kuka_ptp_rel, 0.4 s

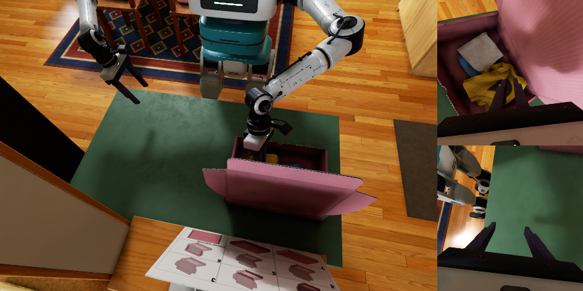R joints 87 82 -93 110 -72 75 -64, 386 -325 117, 0 38 -93, 100 -3 -2, 81. L joints 99 27 -110 78 76 -69 131, 646 205 126, 40 15 -90, 90 -28 35, 18. Torso joints 328. Base. Camera 986 180 903, -46 -15 -87, -22 97 -5

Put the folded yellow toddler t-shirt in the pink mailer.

L: PTP_REL {A1 1.81, A2 2.96, A3 3.00, A4 1.74, A5 6.83, A6 -2.76, A7 -17.10}
